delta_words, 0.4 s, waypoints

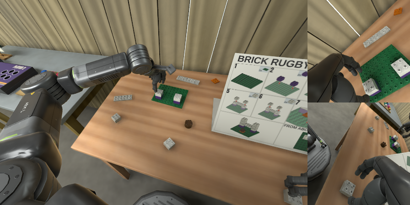R 366 440 31, 0 100 0, -89 0 46, 49, tips 15 15 124, 24 79 125, 6 79 125, -10 40 66, -21 39 59. L -8 417 462, -1 100 1, -41 0 -91, 52, tips 15 -13 124, 24 -80 125, 6 -80 125, -10 -40 66, -22 -39 59. Base. Camera 502, -6 76 65, 100 8 0

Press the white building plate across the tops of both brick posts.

R right 0 open 1t500500500i500500500m500500500r500500500l500500500 L up 2 tipaway 0 open 2t500504500i499495501m499505499r500500500l500500499 B500500500
